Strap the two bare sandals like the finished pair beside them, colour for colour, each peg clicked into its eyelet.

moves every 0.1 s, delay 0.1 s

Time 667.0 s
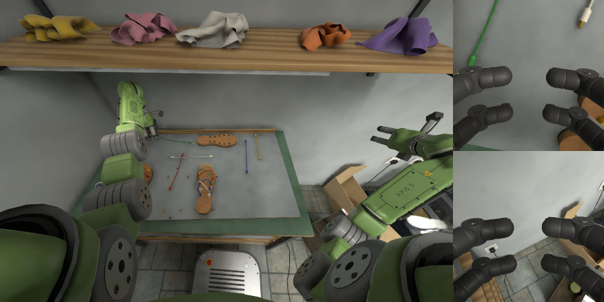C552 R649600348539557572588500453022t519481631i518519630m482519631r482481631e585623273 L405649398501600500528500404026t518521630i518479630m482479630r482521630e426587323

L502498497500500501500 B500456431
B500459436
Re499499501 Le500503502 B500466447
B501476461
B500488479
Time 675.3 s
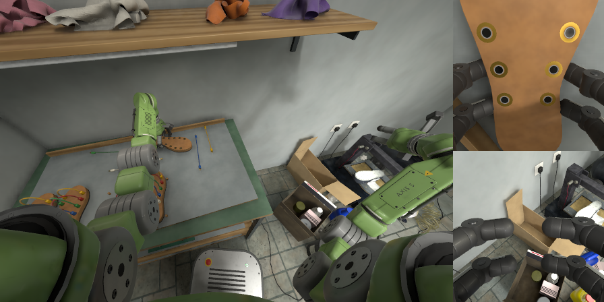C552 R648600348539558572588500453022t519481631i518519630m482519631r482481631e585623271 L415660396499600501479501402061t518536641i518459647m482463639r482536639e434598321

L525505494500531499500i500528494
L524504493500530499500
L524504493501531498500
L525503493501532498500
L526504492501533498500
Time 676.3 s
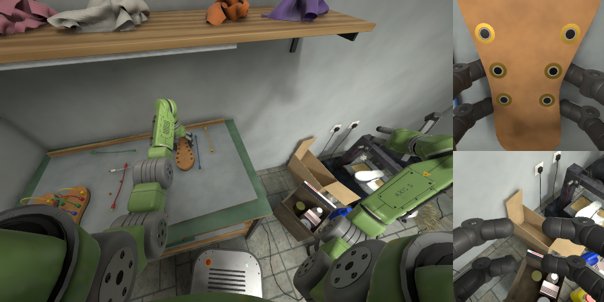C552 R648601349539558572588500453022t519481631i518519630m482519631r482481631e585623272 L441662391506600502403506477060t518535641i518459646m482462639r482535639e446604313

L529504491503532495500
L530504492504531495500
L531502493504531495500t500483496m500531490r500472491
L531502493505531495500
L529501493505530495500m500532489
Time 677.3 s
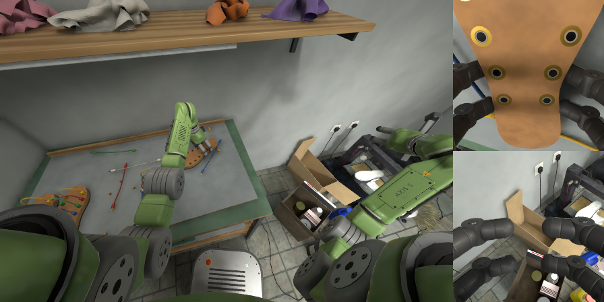C552 R648601349539558572588500453022t519481631i518519630m482519631r482481631e585623272 L472661385519598502439510579060t518535640i518459646m482462640r482536639e455606306

L534495496508533495500
L533494496508532496500
L532494496508531496500
L531494497508530497500
L531493497508530497500
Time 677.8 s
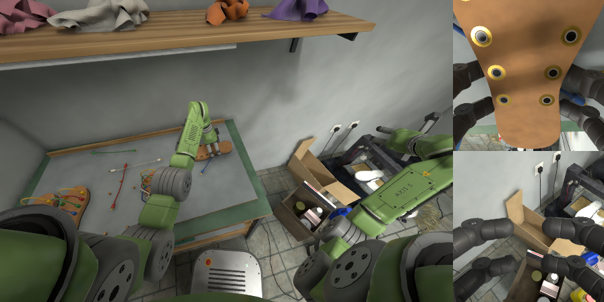C552 R648601349539558572588500453022t519481631i518519630m482519631r482481631e585623272 L489658383524597502491500600060t518535640i518459646m482462640r482536639e461605305

L533492497509531498500
L533492497509532499500
L533492498508532500500
L532491499508531500500
L531491499508529501500m500530489
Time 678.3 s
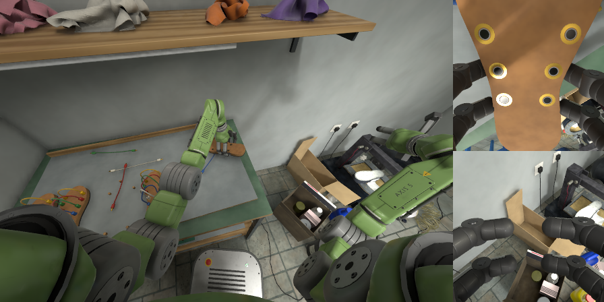C552 R647601349539558572588500453022t519481631i518519630m482519631r482481631e585623272 L506655382525597502545487588061t518536641i518459646m482462640r482536639e468602306

L530491499507529503500
L530490499507530504500e522488509
Re501500502 L530490500507531505500e523491511
L531492500506531507500e525488512
L529492502505530508500
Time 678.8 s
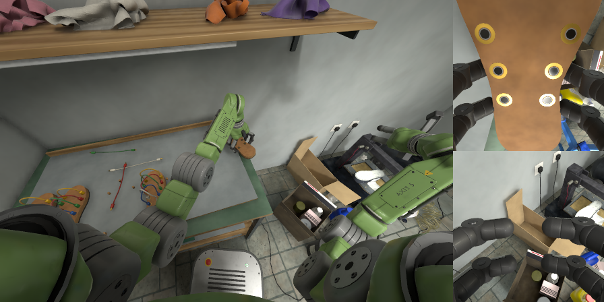C552 R647600349539558572588500453022t519481631i518519630m482519631r482481631e585623272 L522650382519598501585483550061t518536641i518459646m482462639r482536639e478596310

L527493502503530509500
L525494503502528509500
L522495503502525508500
L516496502502519506500
L510496500502513504500
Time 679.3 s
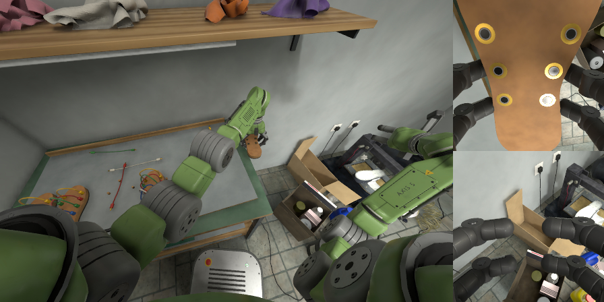C552 R647600348539558572588500453022t519481631i518519630m482519631r482481631e585622272 L535648383503600498600497502061t518536641i518459646m482462639r482536639e492581317

L504496499501507502500
L501497499
L499498499501500500500
hold
hold
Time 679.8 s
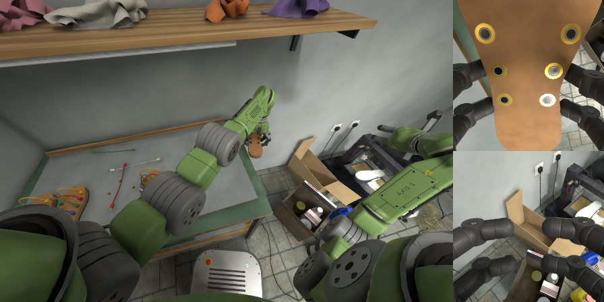C552 R647599348539558572588500453022t519481631i518519630m482519631r482481631e585622272 L538647384500600499600500493061t518536641i518459646m482463639r482536639e496577319

hold
hold
L497498498
hold
hold
L498498499
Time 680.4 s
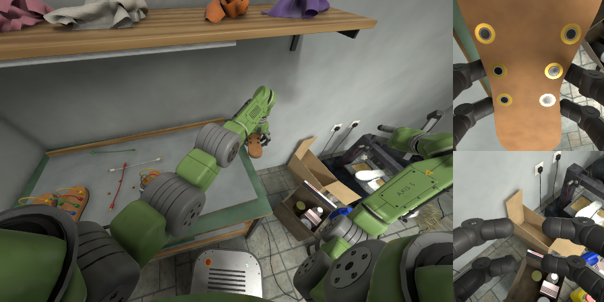C552 R647599348538558572588500453022t519481631i518519630m482519631r482481631e585622272 L537647384500600499600500493061t518536641i518459646m482463639r482536639e496577319

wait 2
B500499504
B502498516
B504497534
B506495550
B507494562
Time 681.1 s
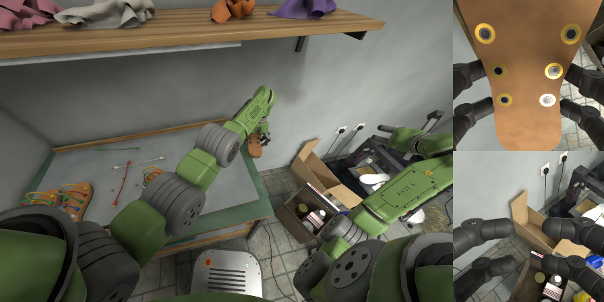C552 R647599349538557572588501453022t519481631i518519630m482519631r482481631e584622272 L537647384500600500600500493061t518536641i518459646m482463639r482536639e495577320

B508493568
L499498498 B508493569
B507493564
B505495554
B504496539
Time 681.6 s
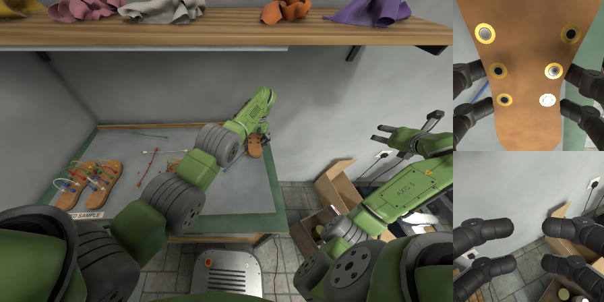C552 R647600348538558572588500453022t519481631i518519630m482519631r482481631e585622271 L537647384500600499600500493061t518536641i518459646m482463639r482536639e496577318

B502498521
hold
hold
hold
hold
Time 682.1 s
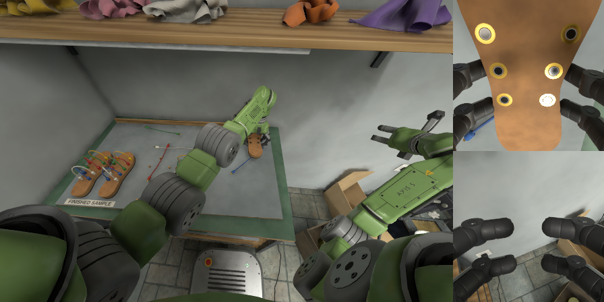C552 R647599348539558572588500453022t519481631i518519630m482519631r482481631e585622271 L537647384500600499600500493061t518536641i518459646m482463639r482536639e496577319

hold
L498499497
L498499491e498511494
L497500481e496525487
L496501468e492539477
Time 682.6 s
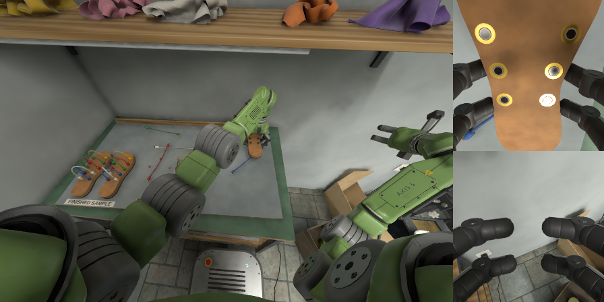C552 R647600348538558572588500453022t519481631i518519630m482519631r482481631e585622271 L537647383500600499600500493061t518536641i518459646m482463639r482536639e495579317

L495502458
L495503452
L495503451
L495504450
R499499499 L495504450
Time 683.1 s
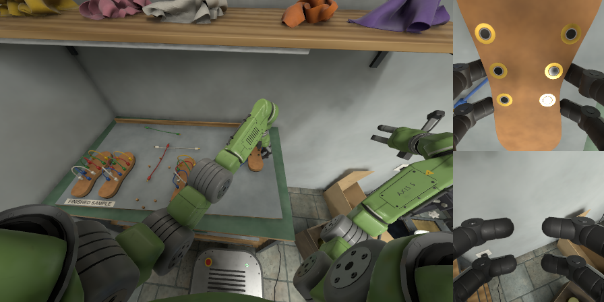C552 R647599349538558572588500453022t519481631i518519630m482519631r482481631e585622272 L536649363501600500600499493061t518536641i518459646m482463639r482536639e490596301

L495504451
Re500501501 L496503454e487509469
L496503453500499501500
L496504452
L496507457
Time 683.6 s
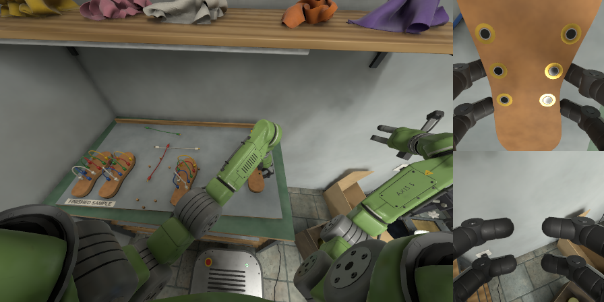C552 R647600349539558572588500453022t519481631i518519630m482519631r482481631e585623272 L534651339500600501600500494061t518536641i518459646m482463639r482536639e482604283

L496509466
L497510479499500500500
L499509490
hold
L499501499
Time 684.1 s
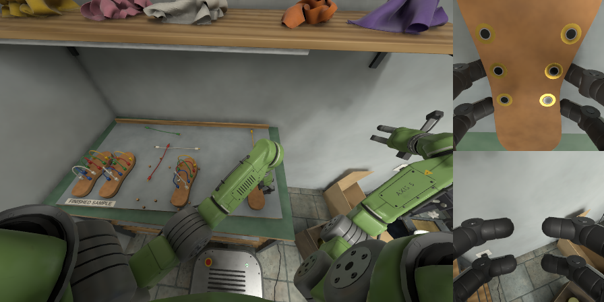C552 R647600349538558572588500453022t519481631i518519630m482519631r482481631e585623272 L533656325500600500600500494061t518536641i518459646m482463639r482536639e477609273

hold
hold
L499500499
L499501499501501500500
L500504500
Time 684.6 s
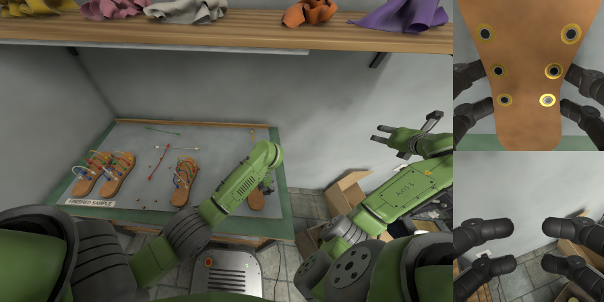C552 R647600349539558572588500453022t519481631i518519630m482519631r482481631e585623272 L533657324500600500600500494061t518536641i518459646m482463639r482536639e477609273

L500507500500502500500
L499509499
L499508499
L499506499
L499503499
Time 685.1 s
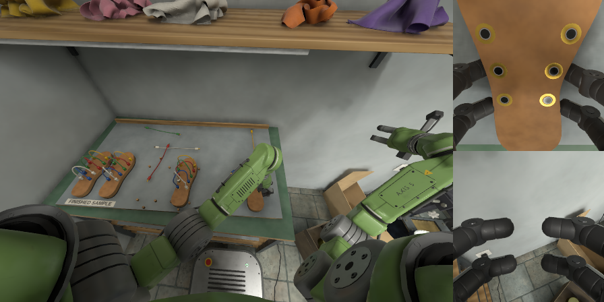C552 R647600349538558572588500453022t519481631i518519630m482519631r482481631e585623272 L533661324500600499600500492061t518536641i518459646m482463639r482536639e477611273

hold
L499500499t500481494i500527495r500473491
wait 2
Lt501486496i500521497m500523493r500478494
Lt500495499i500507500m500508499r500492499
Lt500500501i500500501m500500501r500500501
Lt500501502i500499500m500499502r500501502
Lt500502503i500499500m500499504r500501504
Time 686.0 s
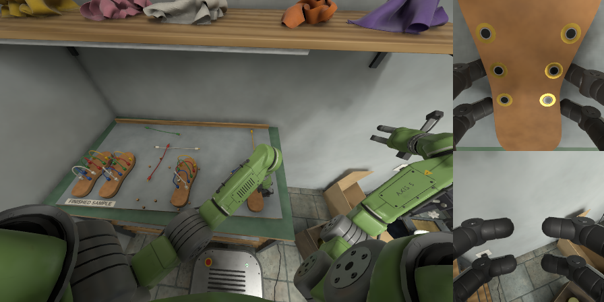C552 R647600349538558572588500453022t519481631i518519630m482519631r482481631e585623272 L533661325500600500600500492064t518537642i518458647m482461640r482537640e477612273

Lt500502504i500498500m500499505r500501505
Lt500506504i500494500m500494506r500507506
Lt500512502i500488500m500488504r500513504
Lt500511501i500490500
Lt501508500i500494500
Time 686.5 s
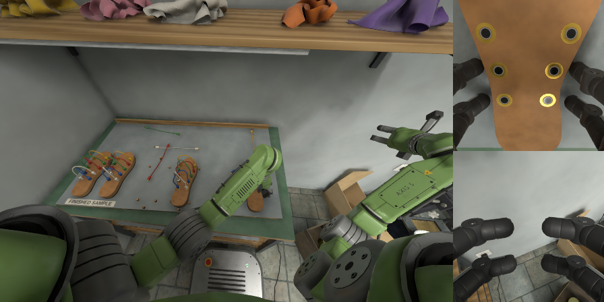C552 R647600349538558572588500453022t519481631i518519630m482519631r482481631e585623272 L533662324500600500600500492081t518547647i518450647m482452647r482547647e477612273

Li500499500r500503500
Li500501500r500502500
Lt500501500
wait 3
L499496499
L499491500
